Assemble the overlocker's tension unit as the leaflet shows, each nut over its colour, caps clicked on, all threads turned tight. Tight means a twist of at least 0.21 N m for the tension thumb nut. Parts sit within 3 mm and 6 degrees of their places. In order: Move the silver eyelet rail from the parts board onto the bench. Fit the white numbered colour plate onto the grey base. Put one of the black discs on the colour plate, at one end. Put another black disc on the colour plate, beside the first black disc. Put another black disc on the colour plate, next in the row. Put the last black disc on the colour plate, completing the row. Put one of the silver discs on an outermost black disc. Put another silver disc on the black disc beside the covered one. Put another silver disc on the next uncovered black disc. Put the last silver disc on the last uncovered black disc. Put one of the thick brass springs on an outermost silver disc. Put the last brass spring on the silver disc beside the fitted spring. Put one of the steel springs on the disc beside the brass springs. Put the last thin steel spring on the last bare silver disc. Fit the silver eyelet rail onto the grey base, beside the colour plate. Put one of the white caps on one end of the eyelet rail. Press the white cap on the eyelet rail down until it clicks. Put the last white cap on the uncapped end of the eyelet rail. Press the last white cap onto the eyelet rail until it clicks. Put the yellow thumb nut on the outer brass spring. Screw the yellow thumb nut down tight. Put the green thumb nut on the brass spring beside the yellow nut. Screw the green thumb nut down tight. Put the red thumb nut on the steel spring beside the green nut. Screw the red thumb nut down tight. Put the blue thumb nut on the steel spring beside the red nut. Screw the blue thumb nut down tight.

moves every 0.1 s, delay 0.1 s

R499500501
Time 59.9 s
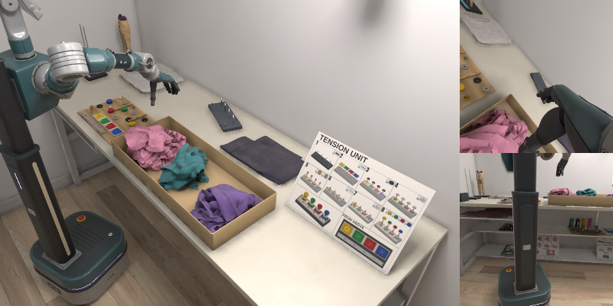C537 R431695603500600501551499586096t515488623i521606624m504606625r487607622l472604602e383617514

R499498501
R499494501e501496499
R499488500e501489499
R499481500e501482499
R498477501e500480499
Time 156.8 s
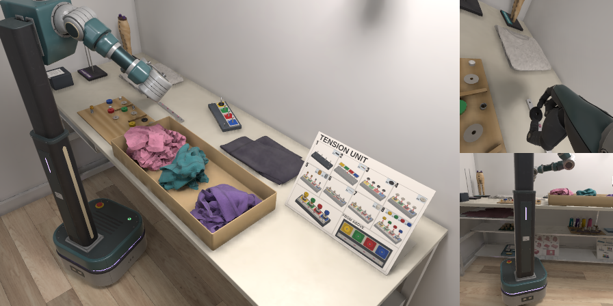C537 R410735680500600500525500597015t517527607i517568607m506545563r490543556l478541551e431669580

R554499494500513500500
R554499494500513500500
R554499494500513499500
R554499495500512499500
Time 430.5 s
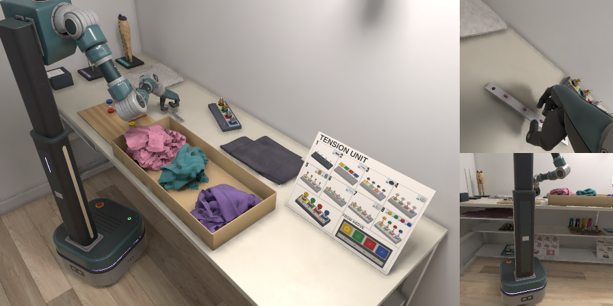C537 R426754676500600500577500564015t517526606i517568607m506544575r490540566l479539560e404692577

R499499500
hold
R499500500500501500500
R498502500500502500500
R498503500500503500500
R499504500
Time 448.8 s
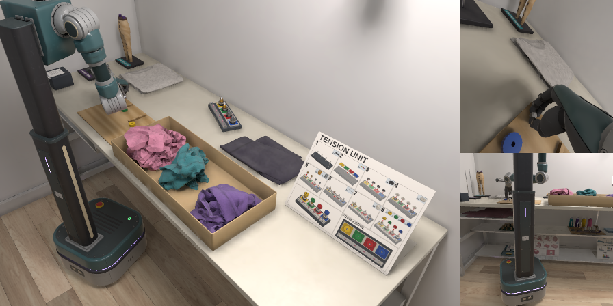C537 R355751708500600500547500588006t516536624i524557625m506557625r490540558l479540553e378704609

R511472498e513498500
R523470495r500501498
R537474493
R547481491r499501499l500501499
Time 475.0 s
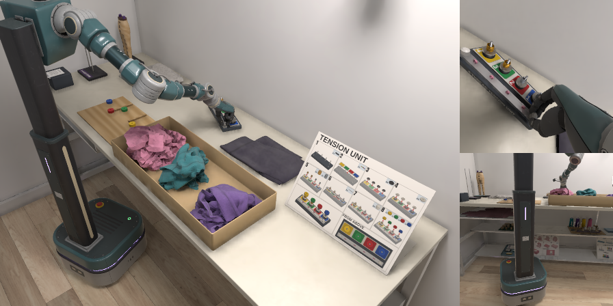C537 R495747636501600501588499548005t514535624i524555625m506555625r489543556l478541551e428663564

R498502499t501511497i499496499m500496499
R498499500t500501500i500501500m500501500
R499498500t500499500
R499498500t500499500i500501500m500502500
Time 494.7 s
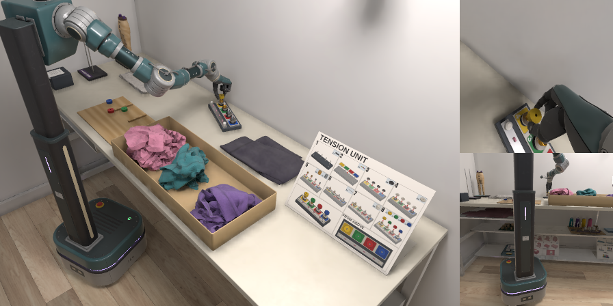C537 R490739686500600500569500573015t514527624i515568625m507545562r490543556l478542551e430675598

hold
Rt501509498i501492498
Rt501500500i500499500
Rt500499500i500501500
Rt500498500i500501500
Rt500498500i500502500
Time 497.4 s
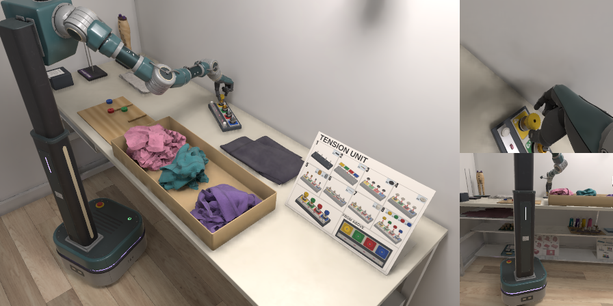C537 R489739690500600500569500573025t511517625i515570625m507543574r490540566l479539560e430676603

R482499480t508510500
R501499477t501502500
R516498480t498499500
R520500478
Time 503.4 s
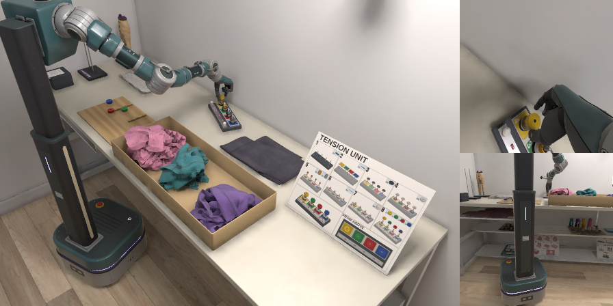C537 R490739690500600500569500573026t511516625i515570625m507543574r490540566l479539560e430675603

R489500493t508512499
R495500491t501503500
Rt498499500
Rt497498500
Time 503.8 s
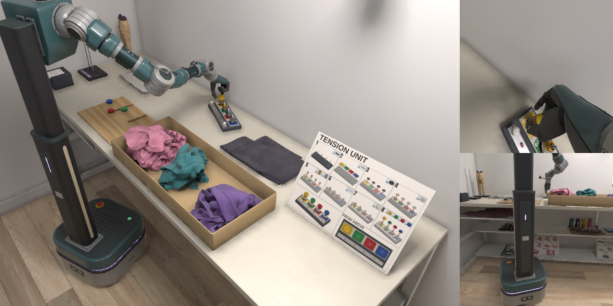C537 R487739689500600500569500573016t517526624i515570625m507543574r490540566l479539560e430676600

Rt498498500
hold
R497499498
R491499494
R487499489
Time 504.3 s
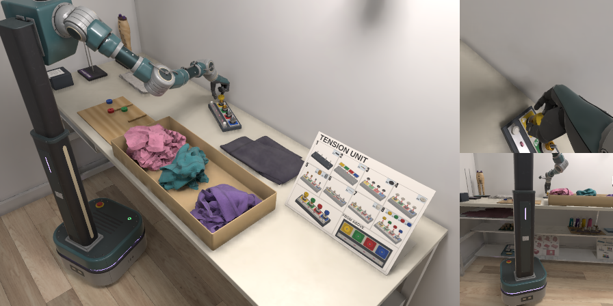C537 R487740689500600500569500573018t516524624i515570625m507543574r490540566l479539560e430676598

R498498487
R512498486
R520499481
R522499477
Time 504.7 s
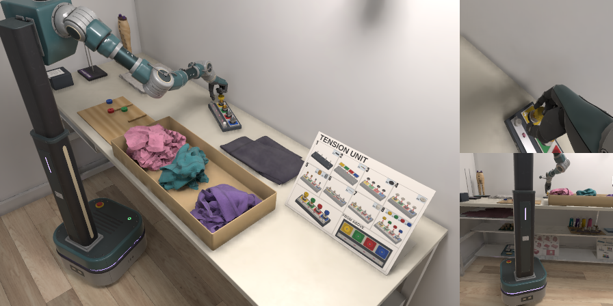C537 R487739686500600501568500573020t516524624i516575626m507543574r490540566l479539560e431674595

R523500492i499491499
R521500513i500491499
R505499525i500498500
R487499522e499501513
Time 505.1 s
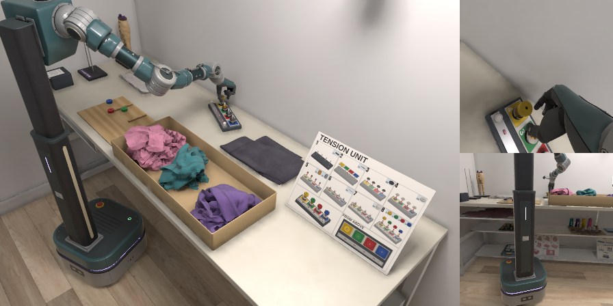C537 R497740684499600500569500573017t515524624i515568625m507543574r490540566l479539560e432673602

R479498519i500501500
R478498519i500501500
R474499506t510508500
R474499488t510512499
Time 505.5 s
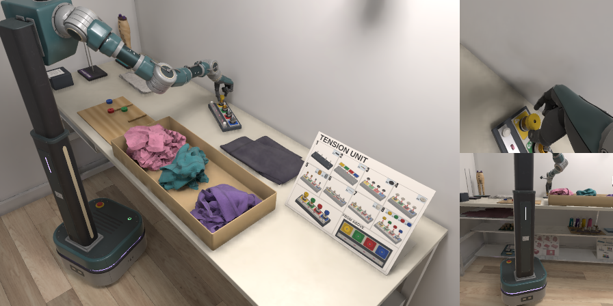C537 R489739691500600500569500573025t512517625i515569625m507543574r490540566l479539560e431675602

R491500476t503505500
R510498478t499500500
R519498480
R522499478
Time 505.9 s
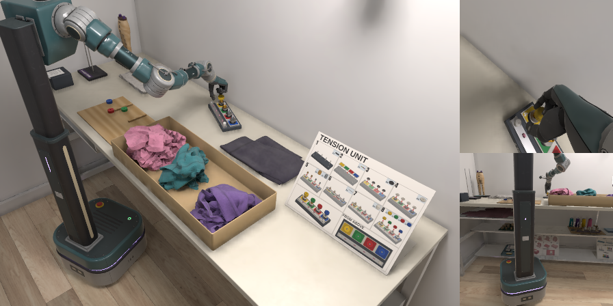C537 R487739685500600501568500573020t517525624i516575626m507543574r490540566l479539560e431673595

R523500493i499491499
R521500513i499491499
R505499525i500498500
R487499521
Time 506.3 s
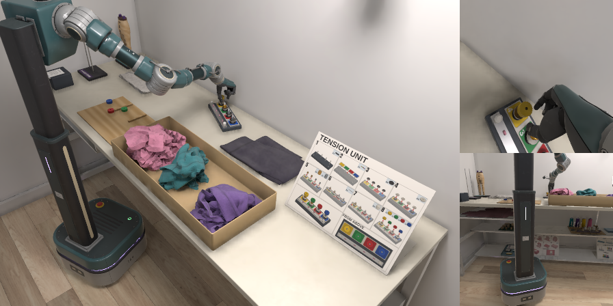C537 R497740684499600500569500573017t516524624i515568625m507543574r490540566l479539560e432672602

R479498518
R476499519i500501500
R472499507t513504501
R471499490t516510501
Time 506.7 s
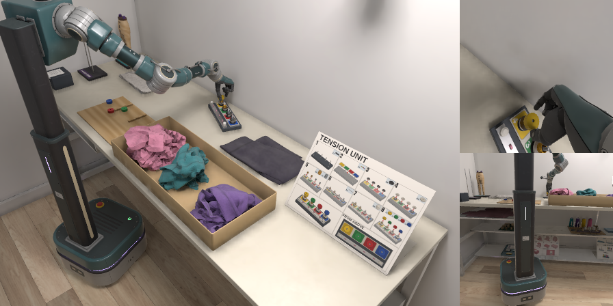C537 R490740690500600499569501573026t506515624i515569626m507543574r490540566l479539560e430675602

R490499478t507507500
R510499478t500501500
R519499480t497499500
R523499478
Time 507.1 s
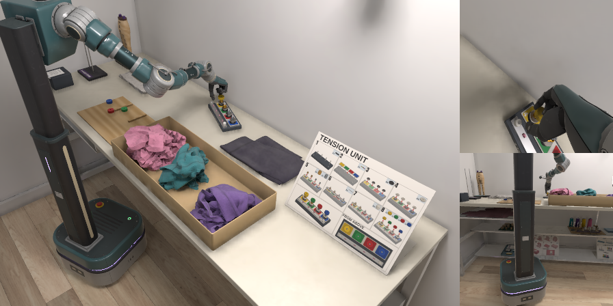C537 R486740686499600501568500574017t517525625i517570626m507543574r490540566l479539560e431674595

R529500489i497498499
R528500507i497492499
R506499522
R486498522i500499500
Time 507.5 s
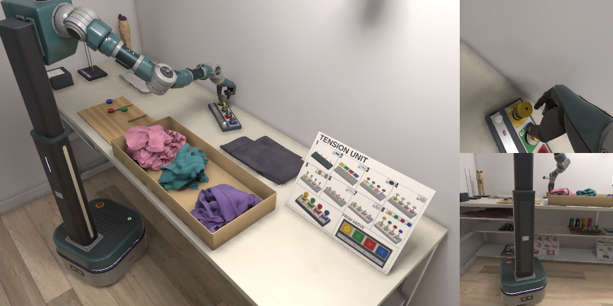C537 R497740683499600500569500573018t515524625i515570625m507543574r490540566l479539560e432673601

R477498520
R477498520t506499500i500502500
R478498512t513498501
R482498499t516502501i500502500
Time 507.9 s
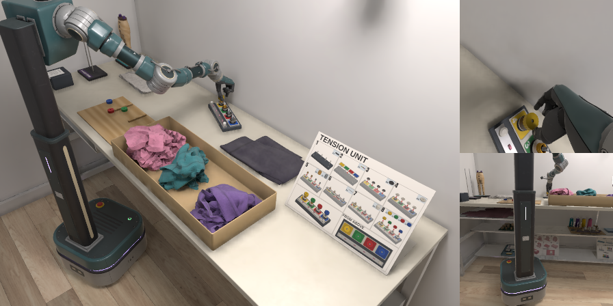C537 R492740689500600499569501573025t500518623i515570625m507543574r490540566l479539560e431675602

R495499489t517507500
R508500483t503502500
R510499488t499501500
Rt496500500
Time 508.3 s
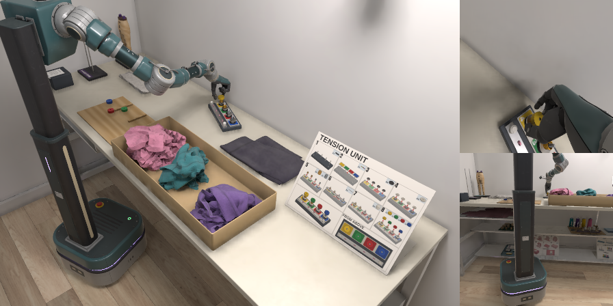C537 R490740687500600500568500573021t519522624i515572625m507543574r490540566l479539560e431674599

hold
Rt499503500i500497500
Rt499505500i500495500
Ri500495500
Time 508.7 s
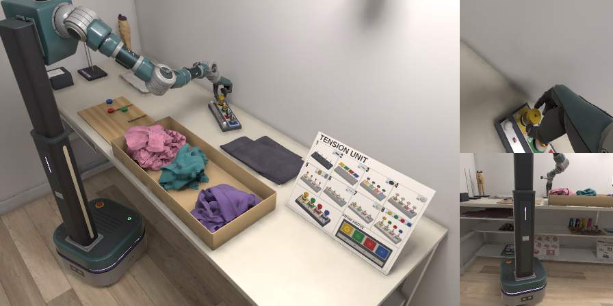C537 R491740686500600500569500573019t515523624i515570626m507543574r490540566l479539560e431674599

Rt499500500i500494500
Rt500507498i501493498
Rt502520494i503480494m500500498r500500498l500500498
Rt503533488i505470487m500500497r500500497
Rt504535486i506468485m500500497l501500497
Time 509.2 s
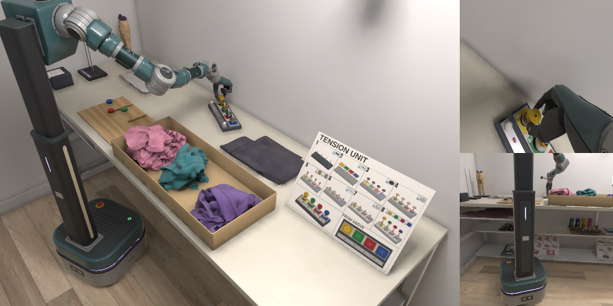C537 R491740686500600500569500573015t515525624i515566625m507543573r490540565l479539559e431674599

Rt503535486i505467485m500500497r500500497
Rm500500497r500500497l501501497
Rm500500497
Rt504534487i506468486m500500497r500500497l500500498
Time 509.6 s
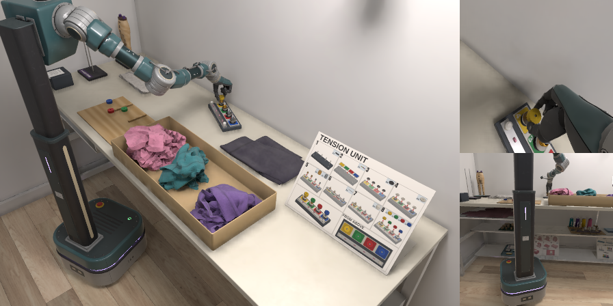C537 R491740686500600500569500573014t515526624i515566625m507543569r490540561l479540555e431674598

Rt503533487i505469486m500500497l500500498
R499499499500502500500t503531488i505471488m500500497r500501497l500500498
R498499499500511500500t503530489i505472489m500500497l500501498e498502503
R498499500500522500500m500501498l500501498
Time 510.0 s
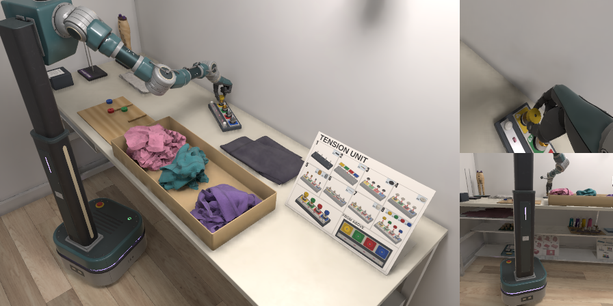C537 R491740686500600500570500571014t516526624i518566625m507544565r491541558l479540553e431674599

R498499500500528499500t504531489i504470488m500501498r499501498
R499499499500530499500t507530490i505472489l500501499
R500499498499530499500t509528490i505473489m500501499r499501499
R499499498499529500500t511527491i503474490r500502499
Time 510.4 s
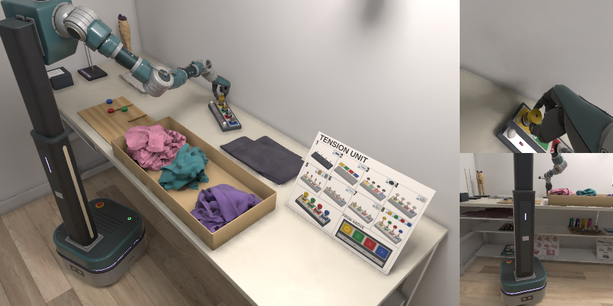C537 R490740686500600501592500540014t510527624i519566625m507545563r490542556l478541551e426679604

R499499499500523500500t512528490i500473489
R499499499500516499500t513531488i500471487
R499499499499511499500t515532487i499470486
R498499500499510500500t516534486i498469485
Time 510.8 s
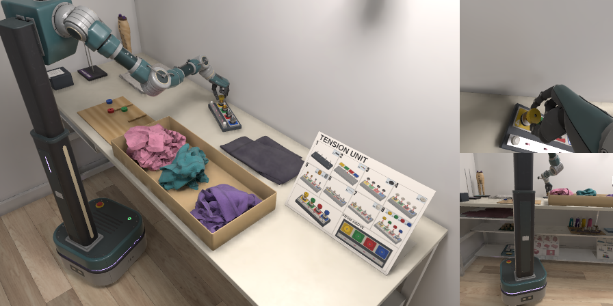C537 R491740686500600501599500512013t508527623i522565625m507545563r490543556l478542551e424681610

R499499499499510500500t517534486
R499499498500511500500t518534486i502470486
R498499499500499500500t518533487i503472488
hold
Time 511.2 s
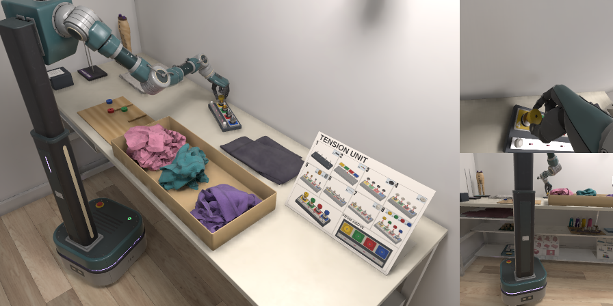C537 R491740686500600500600500499014t510526624i516565625m507545563r490543556l478542551e423682613

hold
hold
Rt514533487i504473489
Rt513529490i504476491
Rt506512497i501490497
